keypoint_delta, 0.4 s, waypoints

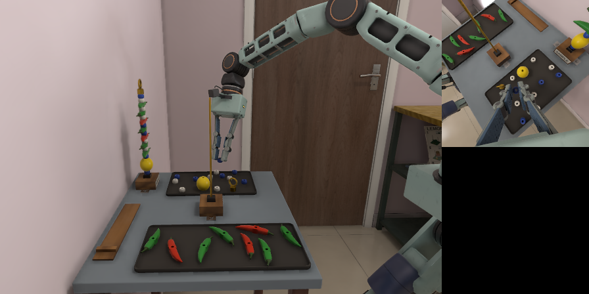R -2 305 885, -18 91 -38, -91 -1 41, 17. Camera 1170, 0 30 95, 100 0 0

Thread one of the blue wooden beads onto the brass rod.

R498407473484500502497500504
